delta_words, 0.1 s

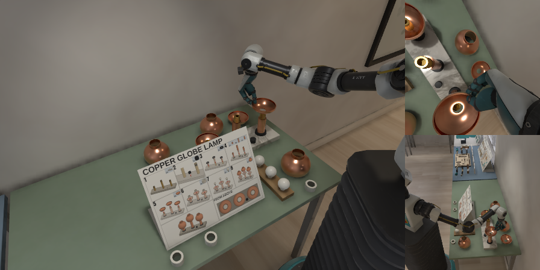R 208 667 1040, 46 82 -35, -64 58 50, 0, tips 15 39 124, 24 52 125, 6 51 125, -10 43 56, -22 42 51. Base. Camera 857, -3 64 77, 100 5 0

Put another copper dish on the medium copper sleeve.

R left 2 down 13 tipnear 2 tipright 3t502511496i499495498m499495497r500500500l500500500 B500500500
